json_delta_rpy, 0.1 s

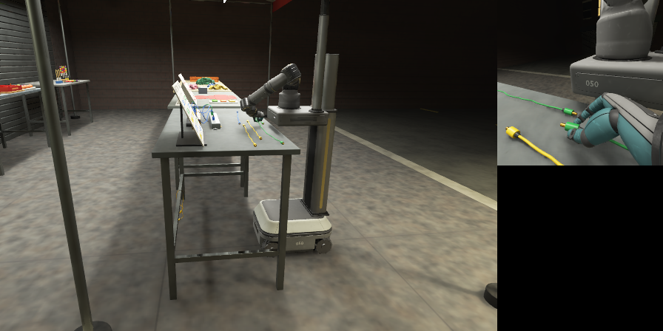R 251 -46 853, 6 -73 -68, -100 -7 0, 3, tips 13 29 105, 13 50 106, 6 38 53. Base. Camera 621 1943 1203, -15 -94 -31, -99 15 2

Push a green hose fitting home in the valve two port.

{"arm": {"grip": 0.00}}
